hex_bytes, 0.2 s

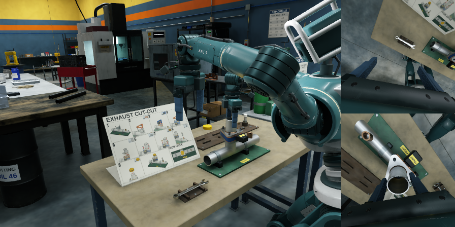R 271 374 1081, 0 100 0, 14 0 -99, 60. L 55 218 751, 0 100 0, 60 0 80, 110. Base. Camera 554, -1 28 96, 100 4 0

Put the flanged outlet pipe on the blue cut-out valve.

8008008008008008006FC800800800800800800000800800800
